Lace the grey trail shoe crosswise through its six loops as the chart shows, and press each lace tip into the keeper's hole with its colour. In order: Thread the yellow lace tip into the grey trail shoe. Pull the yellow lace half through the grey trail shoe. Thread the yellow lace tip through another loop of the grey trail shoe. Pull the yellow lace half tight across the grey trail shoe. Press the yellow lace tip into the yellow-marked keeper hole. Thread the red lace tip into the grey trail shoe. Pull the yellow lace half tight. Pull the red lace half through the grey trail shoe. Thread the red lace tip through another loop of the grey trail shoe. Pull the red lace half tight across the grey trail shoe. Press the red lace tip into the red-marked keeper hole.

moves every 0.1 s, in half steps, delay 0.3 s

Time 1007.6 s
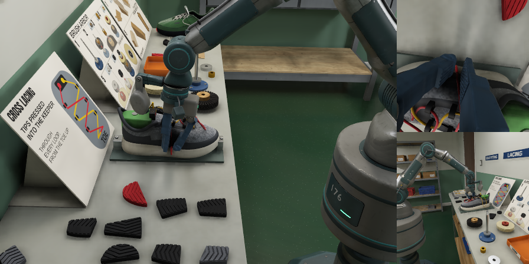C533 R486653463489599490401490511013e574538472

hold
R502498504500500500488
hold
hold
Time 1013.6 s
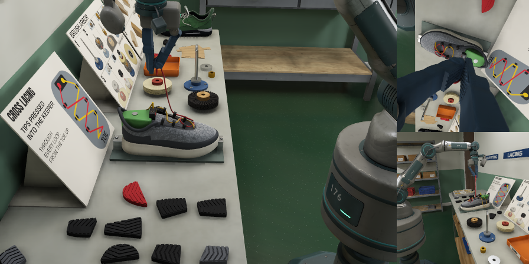C533 R479597464500599510400500499000e574538467

hold
hold
R504496498
hold
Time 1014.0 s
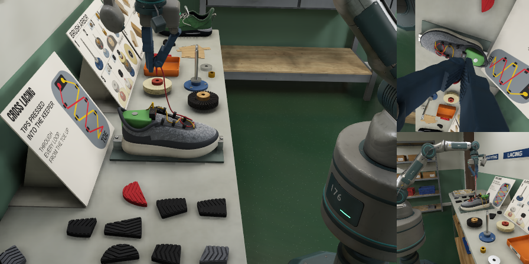C533 R479597464500599510400500499000e574538467

R504496498
hold
hold
hold
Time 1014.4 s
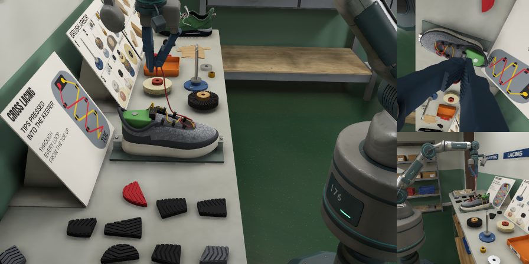C533 R479596464500599510400500499000e574538467

hold
R506498486
R506500474
R506500470
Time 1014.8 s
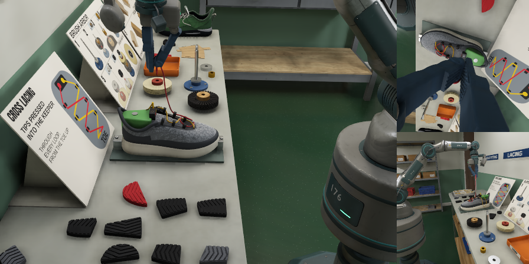C533 R479596464500599510400500499000e574538467

R506500472
R508498470
R508498470
R508498472
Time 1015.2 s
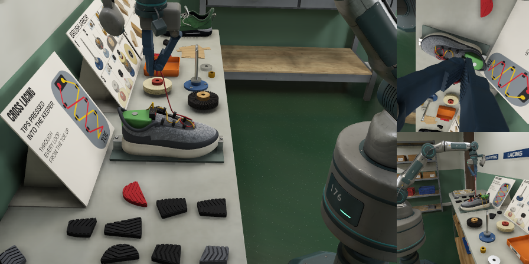C533 R480597460500599510400500499000e574538466

R506500474
R504498482
hold
hold
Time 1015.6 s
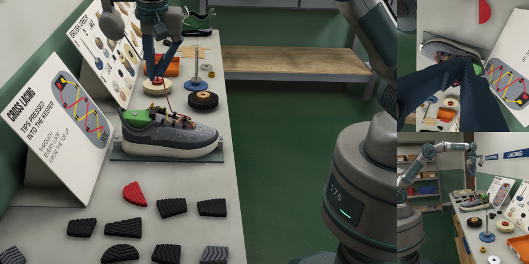C533 R481597453500599510400500499000e575538463

R504498500
hold
hold
hold
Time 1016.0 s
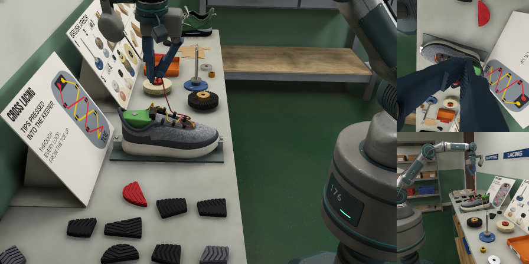C533 R481597452500599510400500499000e575538462

hold
R496484504
R492472508
R490468512
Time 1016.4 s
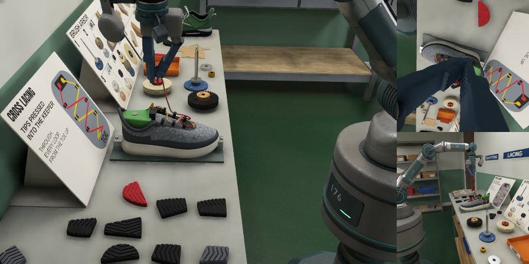C533 R481597451500599510400500499000e575538462

R492468514
R494470520
R494472526
R496472528
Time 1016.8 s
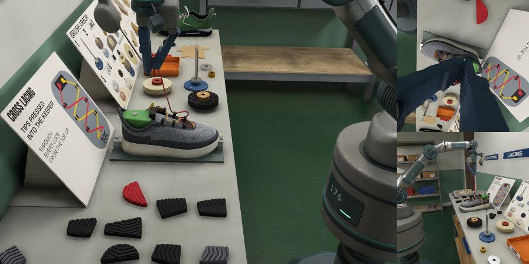C533 R479592453500599510400500499000e572540462

R496472530
R498474530
R498476528
R500484518
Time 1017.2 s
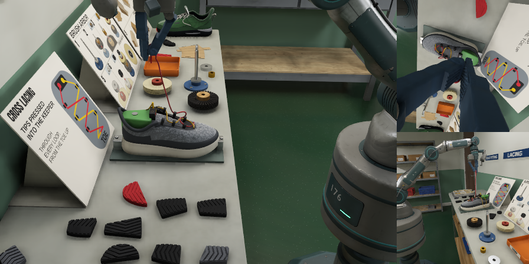C533 R477587458500599510400500499000e569543464

hold
R504498498
hold
hold
